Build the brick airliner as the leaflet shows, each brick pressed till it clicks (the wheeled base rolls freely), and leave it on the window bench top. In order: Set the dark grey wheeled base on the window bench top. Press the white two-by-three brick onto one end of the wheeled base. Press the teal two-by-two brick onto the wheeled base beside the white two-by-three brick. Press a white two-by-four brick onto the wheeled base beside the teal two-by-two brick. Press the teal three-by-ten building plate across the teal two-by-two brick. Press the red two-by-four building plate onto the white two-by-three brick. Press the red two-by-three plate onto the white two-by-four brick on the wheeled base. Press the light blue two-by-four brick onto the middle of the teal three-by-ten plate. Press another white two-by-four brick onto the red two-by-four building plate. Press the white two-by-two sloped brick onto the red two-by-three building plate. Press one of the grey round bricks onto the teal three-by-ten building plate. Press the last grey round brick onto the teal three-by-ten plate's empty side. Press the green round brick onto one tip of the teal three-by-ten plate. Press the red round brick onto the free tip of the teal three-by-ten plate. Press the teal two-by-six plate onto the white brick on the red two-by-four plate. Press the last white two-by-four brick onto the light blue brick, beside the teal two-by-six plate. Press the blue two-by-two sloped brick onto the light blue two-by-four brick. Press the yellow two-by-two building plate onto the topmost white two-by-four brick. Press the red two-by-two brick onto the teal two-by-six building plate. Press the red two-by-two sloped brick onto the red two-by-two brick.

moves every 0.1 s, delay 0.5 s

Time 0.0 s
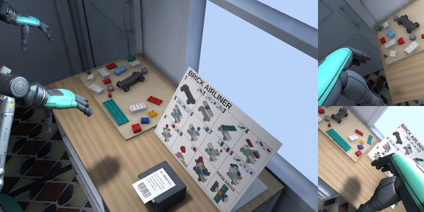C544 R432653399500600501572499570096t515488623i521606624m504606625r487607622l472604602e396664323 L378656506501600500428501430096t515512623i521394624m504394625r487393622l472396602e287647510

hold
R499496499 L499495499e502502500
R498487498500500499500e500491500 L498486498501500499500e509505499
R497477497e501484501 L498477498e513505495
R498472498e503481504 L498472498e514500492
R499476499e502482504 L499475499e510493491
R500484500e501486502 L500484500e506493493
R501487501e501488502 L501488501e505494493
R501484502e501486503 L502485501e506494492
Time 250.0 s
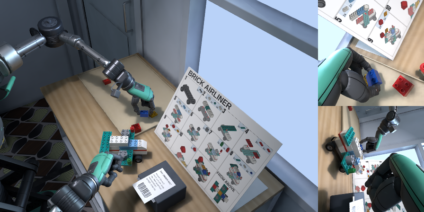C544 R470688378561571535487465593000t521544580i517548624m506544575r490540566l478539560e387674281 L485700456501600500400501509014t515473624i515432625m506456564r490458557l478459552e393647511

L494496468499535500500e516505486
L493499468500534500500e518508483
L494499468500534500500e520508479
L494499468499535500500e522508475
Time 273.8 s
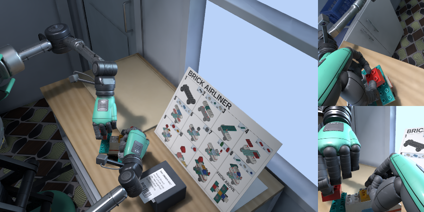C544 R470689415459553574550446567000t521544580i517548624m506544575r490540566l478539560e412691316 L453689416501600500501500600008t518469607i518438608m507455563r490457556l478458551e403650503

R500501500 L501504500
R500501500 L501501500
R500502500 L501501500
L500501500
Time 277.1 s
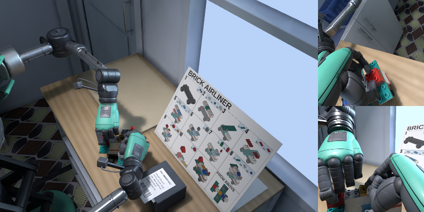C544 R471692415459553574551446567000t521544580i517546624m506544575r490540566l478539560e411693316 L455697416503600499505501600008t518469606i518438607m507455563r490457556l478458551e403655503

Li501510495
hold
Lt500494497i501506497
L500500500t501499500i501501500
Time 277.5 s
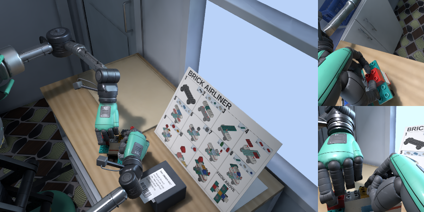C544 R470691415459553574550446567000t521544580i518546624m506544575r490540566l478539560e412692316 L454697416503600499505501600008t518469607i518438608m507455563r490457556l478458551e403654503

L500499500t500501500i500499500
Lt500502500i500498500
L500496500t500503500i500498500
L500488500t500502500i500498500m500500501r500500501l500500501
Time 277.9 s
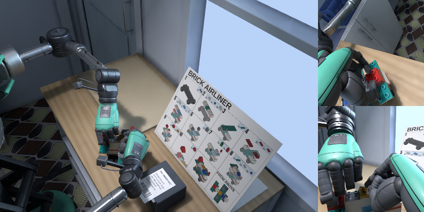C544 R470691415459553574550446567000t521544580i518547624m506544575r490540566l478539560e412692316 L454697416503600499505501600008t518469607i518438608m507455563r490457556l478458551e403654503

L500482500m500501505r500501502l501502503e500490500
L500481500m500502507r500502506l501503504
L500485500m500502508r500501504l501501503
L500491500m500500506l500500502
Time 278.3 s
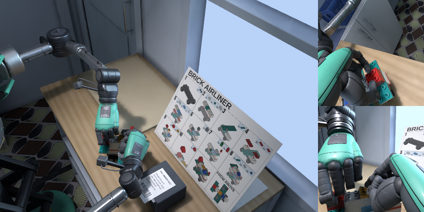C544 R471691415459553574550446567000t521544580i518547624m506544575r490540566l478539560e412692316 L454696416503600499505501600010t518471607i518436608m507455563r490457556l478458551e403654503

Li499500500m500500504r501502503l500500502
L500500500m500500503r501502504
hold
Li500499501l500500501
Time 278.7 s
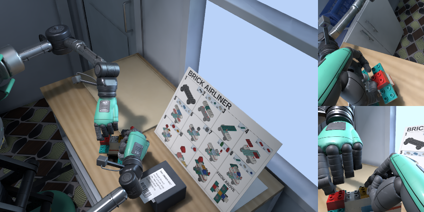C544 R470691415459553574550446567000t521544580i518547624m506544575r490540566l478539560e412692316 L454690416503600499505501600011t518472607i518435608m507456568r490459560l478460554e403651503

Lt500504507i498493509
Lt500517516i497479517
Lt500528517i498466515r499499501l501500501
Lt498533510i500471507l501500502
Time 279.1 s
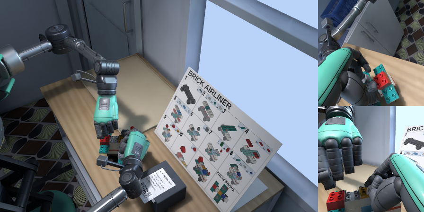C544 R471691415459553574550446567000t521544580i518547624m506544575r490540566l478539560e412692316 L455688416503600499505501600011t518472607i517435608m507457574r491461565l478460557e403651503

Lt499524502l501501502
Lt498513499i501492498l500500501
Lt498506499l500500501
Li500497499
hold
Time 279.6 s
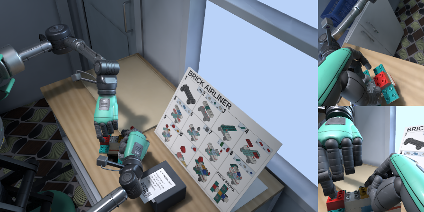C544 R471691415459553574550446567000t521544580i518547624m506544575r490540566l478539560e412692316 L455688416503600499505501600046t518492623i514407626m507457574r490460565l478460558e403651503

L499498503500498500500t500492501i500510502
L498495513500492500500t500487501i500515502
L496493526500485500500t500485501i500517501
L493495541500476500500t500488500i500513500
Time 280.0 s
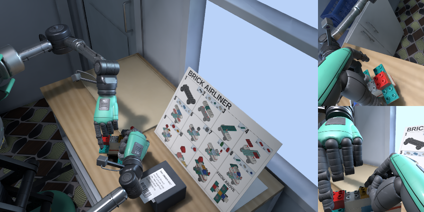C544 R471691415459553574550446567000t521544580i518547624m506544575r490540566l478539560e412692316 L455688416503600499505501600071t515512623i515394624m507457574r490460566l479461559e403651503

L491497552501469500500t500487500i500511500
L490499560501465500500t500486500i500512500e444498535
L490500563500463501500t500495500i500503500e440499530
L490499564500463501500t500501500i499500500
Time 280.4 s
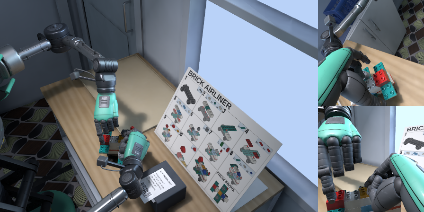C544 R471691415459553574551446567000t521544580i518547624m506544575r490540566l478539560e412692316 L454687421503600499494501600052t515500624i515409626m507457574r490460566l479461560e398650507

L490499564500463501500t500498500i500503500
L491500564501462501500
L491501564501462501500i500504500
L491502564500463501500i500502500
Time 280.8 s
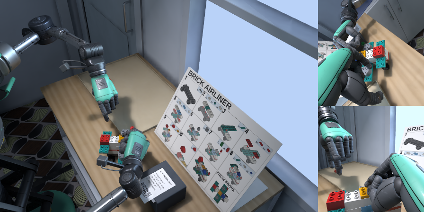C544 R471691415459553574550446567000t521544580i518547624m506544575r490540566l478539560e412692316 L450686445503600501447501585032t515486624i515422625m507457574r490460566l479461560e376650522

L491503564500463500500t500492499i500508499m500500498r500500499l500500499
L491506564501462500500t500498500i499500500m500499500r501500500l500501500e467507499
L491510564501463501500i500499500e473507498
L491515563500464501500e479506497
